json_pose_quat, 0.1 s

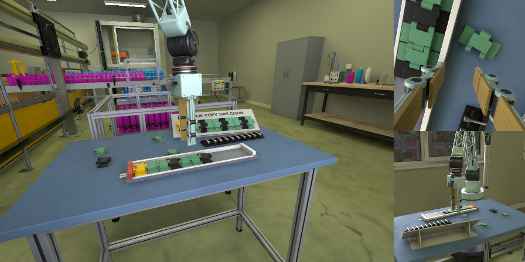R 520 -478 76, -1 0 -100, 99 15 -1, 52. Camera -152 -304 324, 91 -29 -31, -31 -95 -3
{"arm": {"position": [0.520, -0.478, 0.076], "rotation": [0.004, -0.651, -0.759, 0.005], "gripper": 0.052}}

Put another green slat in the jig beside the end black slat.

{"arm": {"position": [0.583, -0.449, 0.076], "rotation": [-0.001, -0.607, -0.795, 0.001]}}
